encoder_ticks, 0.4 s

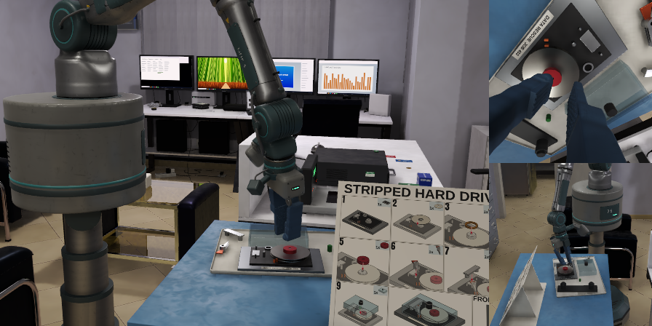R joints 55 64 90 26 31 -85, 407 -432 73, 15 17 -97, -13 98 15, 24. Torso joints 345. Base. Camera -5 -1391 450, 31 92 -22, 95 -32 1
2669,2781,3074,2344,2399,1084,24,345,0,0,2048

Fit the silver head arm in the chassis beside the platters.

2686,2774,3108,2263,2488,807,24,345,0,0,2048
